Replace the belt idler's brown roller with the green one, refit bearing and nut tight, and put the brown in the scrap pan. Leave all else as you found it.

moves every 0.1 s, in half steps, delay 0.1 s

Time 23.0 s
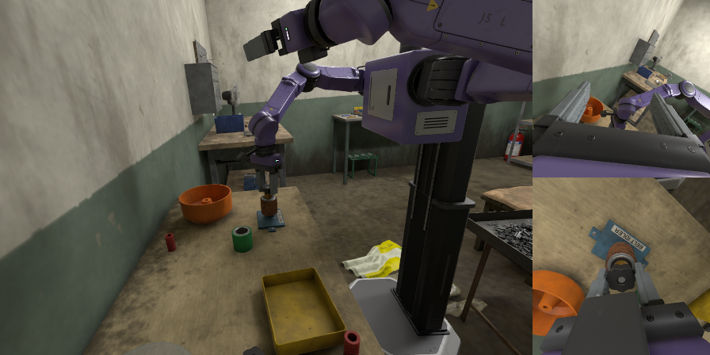C521 R496587446500600500582500443043e539497510 L504485384447507585582477553094e613506332

R501494501500366500500
R501494501500366500500
R501494501500364500500
R501494501500364500500
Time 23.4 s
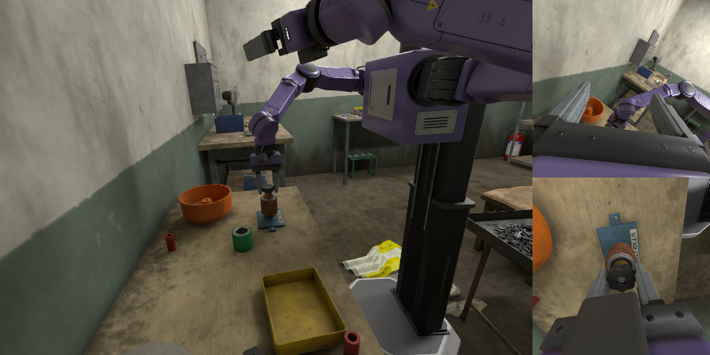C521 R496587446500600500598500520043e539498510 L504485384447507585582477553094e613506332

R500492503500366500500
R500492503500366500500
R501492501500366500500
R501492501500366500500
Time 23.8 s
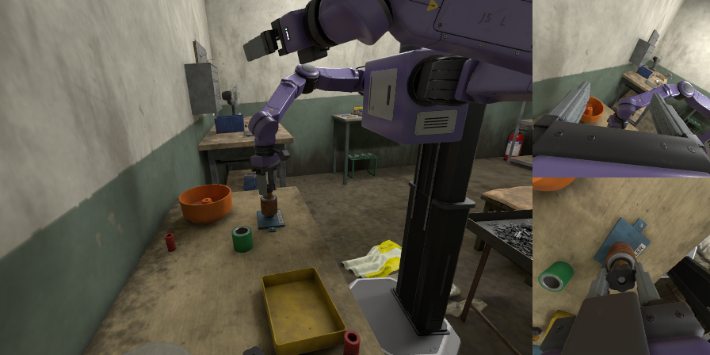C521 R496587446500600500553500585043e538499511 L504485384447507585582477553094e613506332

R501492501500366500500e501494499
R501492501500374500500
R501492501500410500500
hold
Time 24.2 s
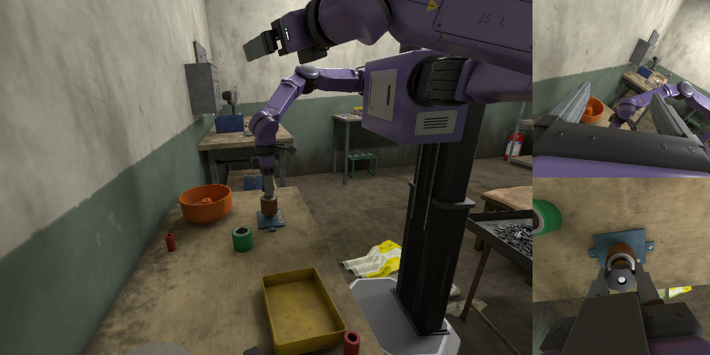C521 R496587446500600500469500595043e538499511 L504485384447507585582477553094e612506332

R501492501500486500500
hold
hold
R501492501500506500512
